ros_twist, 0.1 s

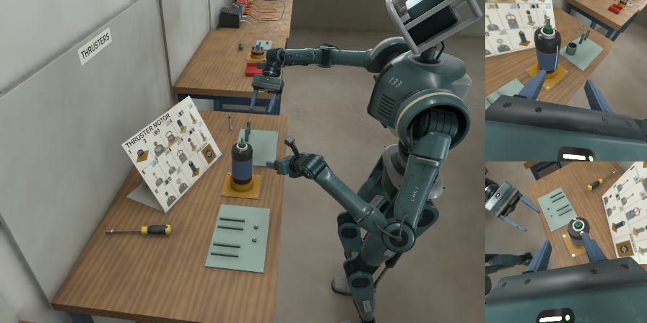R 522 -104 322, 22 68 -70, 95 -31 1, 59. L 445 77 215, 44 -75 -50, -87 -50 -1, 75. Base. Camera 489 1115 990, 7 -80 -60, -100 -8 0

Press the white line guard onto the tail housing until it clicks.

right_twist: {linear: {x: -0.007, y: -0.012, z: 0.004}, angular: {x: 0.06, y: -0.03, z: -0.02}}
right_gripper: {position: 0.059}
left_twist: {linear: {x: 0.000, y: 0.000, z: 0.000}, angular: {x: 0.00, y: 0.00, z: 0.00}}
left_gripper: {position: 0.075}
cmd_vel: {linear: {x: 0.000, y: 0.000}, angular: {z: 0.00}}
